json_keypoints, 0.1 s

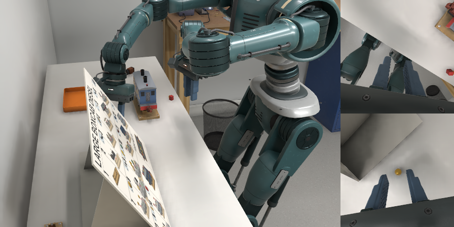R 551 78 911, 13 22 -97, 87 -49 0, 33. L 294 29 953, 0 0 -100, 34 -94 0, 24. Base. Camera 610 1044 1485, -21 -84 -49, -97 24 0
{"right": {"points": [535.4, 51.2, 1027.2, 527.7, 90.6, 911.1, 573.6, 64.6, 911.2]}, "left": {"points": [294.6, 28.1, 1072.6, 301.8, 8.0, 952.5, 286.8, 49.1, 952.7]}, "base": [0.0, 0.0, 0.000]}

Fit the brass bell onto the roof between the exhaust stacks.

{"right": {"points": [535.4, 51.2, 1013.2, 527.7, 90.6, 897.1, 573.7, 64.6, 897.2]}, "base": [0.0, 0.1, 0.000]}
